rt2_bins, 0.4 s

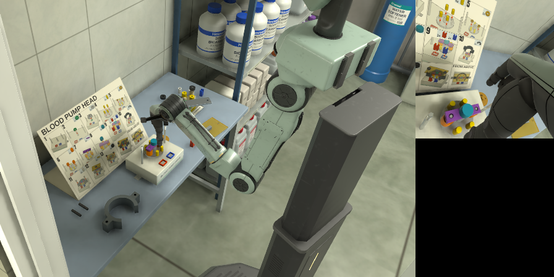R 558 87 175, 4 1 -100, 91 -42 4, 68, tips 20 -2 149, 20 118 150, 8 53 90, -13 49 80. Base. Camera -391 809 1257, 50 -54 -68, -66 -74 10

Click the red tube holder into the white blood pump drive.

0 123 70 144 129 131 177 155 128 138 128 128 117 128 128 128 128 128 128 128 128 128 128
